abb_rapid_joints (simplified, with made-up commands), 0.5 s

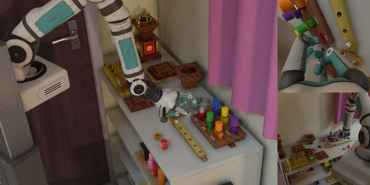R joints 45 49 122 -11 -40 -102, 493 -386 74, 61 -43 -66, 43 89 -19, 30, tips 0 -26 147, -22 7 87, -9 -14 111, -15 22 147, -39 -13 146. Torso joints 766. Base. Camera -593 -1286 1115, 57 61 -55, 69 -72 -8
MoveAbsJ [44.9,49.3,122.0,-11.3,-40.3,-102.0], v10, fine, tool0;
g_MoveTo 30.4;
Set_thumb [0.0,-26.3,146.7];
Set_index [-21.5,7.3,87.1];
Set_middle [-9.4,-14.1,111.3];
Set_ring [-15.0,21.7,146.9];
Set_little [-38.7,-13.0,146.5];
Set_torso [766.1];
Set_base [0.0,0.0,0.0];

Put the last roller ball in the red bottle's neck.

MoveAbsJ [55.8,55.3,127.3,-30.9,-60.1,-109.5], v200, fine, tool0;
g_MoveTo 33.0;
Set_thumb [0.0,-26.9,146.1];
Set_index [-20.1,6.6,93.4];
Set_middle [-11.5,-16.4,104.8];
Set_ring [-15.1,21.7,146.8];
Set_little [-38.6,-13.0,146.4];
